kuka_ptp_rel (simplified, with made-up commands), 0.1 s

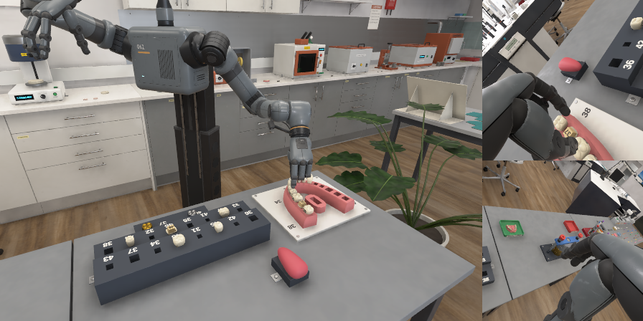R joints 106 40 -63 85 -105 94 -114, 535 67 513, 0 0 -100, 100 0 0, 96, tips 17 -13 122, 29 106 123, 6 107 125, -18 107 121. L joints -37 20 44 121 45 -65 -7, 250 609 130, 2 1 -100, -90 -44 -2, 18, tips 17 -23 123, 26 -70 125, 6 -44 74, -13 -41 67. Torso joints 802. Base. Camera 1012 770 571, -82 -37 -44, -42 91 1

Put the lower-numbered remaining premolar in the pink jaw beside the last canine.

L: PTP_REL {A1 2.76, A2 0.15, A3 -2.72, A4 -0.03, A5 -4.86, A6 -1.05, A7 4.27}
L: GRIP(18.0)
